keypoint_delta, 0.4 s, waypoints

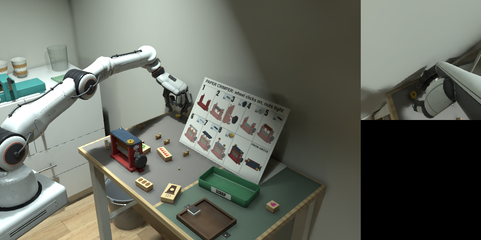R -21 780 1577, 0 100 0, 97 0 -25, 38, tips 21 36 177, 34 96 178, 9 97 178, -14 57 94, -31 56 84. Base. Camera 831, 0 47 88, 100 0 0

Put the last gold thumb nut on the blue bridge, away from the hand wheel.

R502531506505501498505498499t500500500i500500500m500500500r500500500l500500500 B500500500
